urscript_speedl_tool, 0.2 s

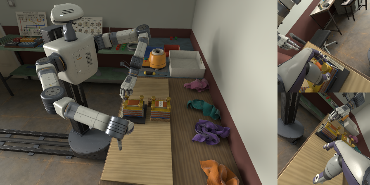R -88 665 515, 0 100 1, 11 -1 99, 96, tips 15 -10 123, 24 103 125, 6 105 125, -10 40 66, -21 39 60. L -86 677 845, 2 100 -3, 54 1 84, 34, tips 16 -22 124, 24 -71 125, 6 -71 125, -10 -40 60, -22 -40 54. Base. Camera 807, -1 61 79, 100 2 0

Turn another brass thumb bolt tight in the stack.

speedl(in_tool([0.000, 0.000, 0.000, 0.00, 0.00, 0.00]), a=5) # right
rq_move(0) # right
set_thumb([0.000, 0.000, 0.000]) # right
set_index([0.000, 0.000, 0.000]) # right
set_middle([0.000, 0.000, 0.000]) # right
set_ring([0.000, 0.000, 0.000]) # right
set_little([0.000, 0.000, 0.000]) # right
speedl(in_tool([0.000, -0.001, -0.004, 0.00, 0.00, 0.00]), a=5) # left
rq_move(162) # left
set_thumb([-0.002, -0.003, 0.005]) # left
set_index([0.000, 0.000, 0.000]) # left
set_middle([0.000, 0.000, 0.000]) # left
set_ring([0.000, 0.000, 0.000]) # left
set_little([-0.006, -0.004, -0.002]) # left
set_base([0.000, 0.000, 0.00])
